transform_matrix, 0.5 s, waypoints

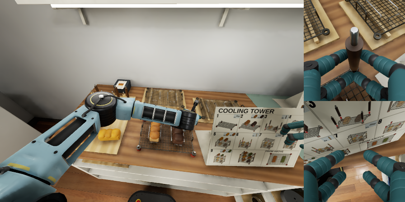R 352 -482 1081, 17 -4 -99, -21 -98 0, 27, tips 19 -22 131, 19 21 131, -19 21 131, -19 -21 131. L 518 -181 956, 63 -36 -68, -50 -87 0, 14, tips 18 15 130, 19 -16 130, -19 -7 127, -19 5 127. Base. Head 6 44. Camera 135 6 1430, 72 8 -69, 10 -99 0
right matrix: 0.963 -0.210 0.168 0.352 -0.206 -0.978 -0.039 -0.482 0.172 0.002 -0.985 1.081; gripper: 0.027; thumb: 0.019 -0.022 0.131; index: 0.019 0.021 0.131; middle: -0.019 0.021 0.131; ring: -0.019 -0.021 0.131
left matrix: 0.591 -0.499 0.634 0.518 -0.344 -0.867 -0.362 -0.181 0.730 -0.004 -0.683 0.956; gripper: 0.014; thumb: 0.018 0.015 0.130; index: 0.019 -0.016 0.130; middle: -0.019 -0.007 0.127; ring: -0.019 0.005 0.127
base: 0.000 0.000 0.000
head: 0.105 0.766

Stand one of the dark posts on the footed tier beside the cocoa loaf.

right matrix: 0.962 -0.216 0.167 0.352 -0.213 -0.976 -0.034 -0.482 0.171 -0.003 -0.985 1.081; gripper: 0.026; thumb: 0.019 -0.022 0.132
left matrix: 0.592 -0.491 0.640 0.518 -0.337 -0.871 -0.357 -0.181 0.733 -0.004 -0.681 0.944; gripper: 0.000; thumb: 0.018 0.001 0.125; index: 0.019 0.006 0.121; middle: -0.019 0.004 0.121; ring: -0.019 -0.006 0.122
head: 0.104 0.766
